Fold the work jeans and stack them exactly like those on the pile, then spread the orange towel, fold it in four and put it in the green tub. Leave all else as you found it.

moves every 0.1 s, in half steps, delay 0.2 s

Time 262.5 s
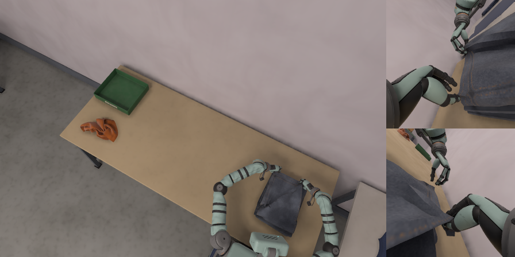C564 R693955370483592534459462583000t512530605i518540605m503539606e715939265 L654953390537593505408537490031t511482605i520438607m502439606e553934353

R500516502 L485476499t501502500
R500516502 L485476497
R500512502 L485478497i499501500m501500500
R500510500 L487480499i499501499
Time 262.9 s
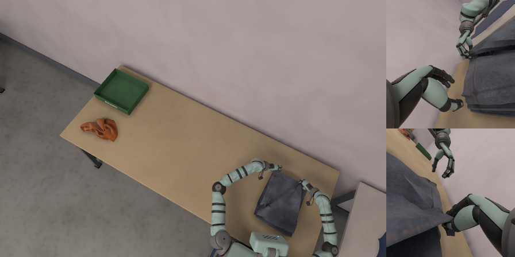C564 R694960371483592534459462583000t512530605i518540605m503539606e715941265 L651949391537593505408537490041t512488604i519434606m503434605e551932353

R502508498 L492484500
R502506498 L494490499
L495494497
hold
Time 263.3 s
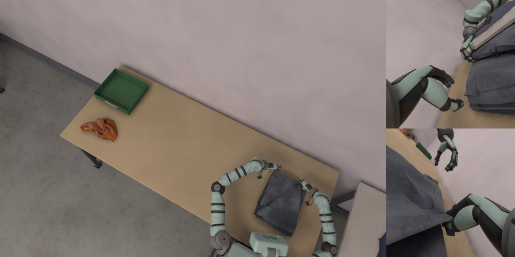C564 R694962371483592534459462583000t512530605i518540605m503539606e714942265 L649946391537593505408537490040t512488604i518435605m504434605e550931353

L500496498
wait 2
Rt504531485i497481490m502490494
Rt503518492i498494496m501501498
Rt501495499i500515502m500520502
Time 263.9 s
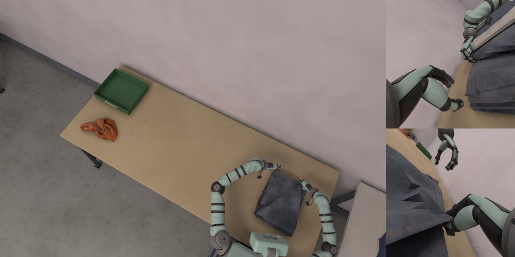C564 R694962371483592534459462583000t512530605i518540605m503539606e714942265 L649946391537593504408537490040t512488604i518435605m504434605e549931353

Rt501482500i500524501m500524501
Rt501479500i500525499m501523499
R498496498t500483500i500515499m501512498
Ri500506499
